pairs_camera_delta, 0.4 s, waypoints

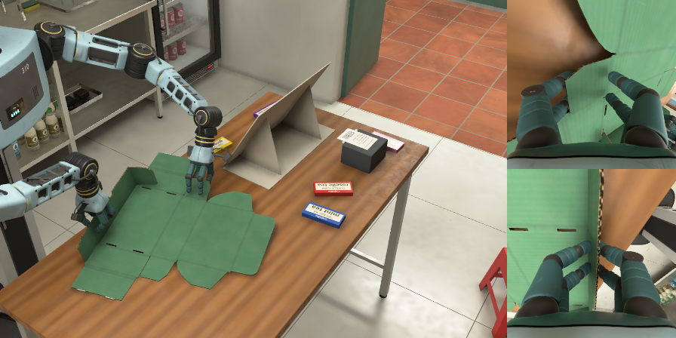R -438 156 1678, 4 73 68, -96 -16 22, 0, tips 19 -5 129, 19 7 130, -19 7 130, -19 -6 129. L -171 56 1836, -15 97 21, -24 17 -95, 45, tips 19 30 131, 19 -31 131, -19 -31 131, -19 30 131. Base. Camera 1984, 0 -79 -61

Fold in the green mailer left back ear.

R: position x=+1 y=+2 z=+4 rotation rx=-2.2 ry=-0.6 rz=+0.3 thumb thumb_x=+0 thumb_y=+22 thumb_z=-13 index index_x=+0 index_y=-38 index_z=-32 middle middle_x=+0 middle_y=-38 middle_z=-33 ring ring_x=+0 ring_y=+35 ring_z=-28 | L: position x=-3 y=+6 z=-10 rotation rx=+15.9 ry=+4.0 rz=-4.3 grip=+1 thumb thumb_x=+0 thumb_y=+1 thumb_z=+0 middle middle_x=+0 middle_y=+1 middle_z=+0 ring ring_x=+0 ring_y=+1 ring_z=+0 | base forward=+0 left=+0 turn_left=+0.0
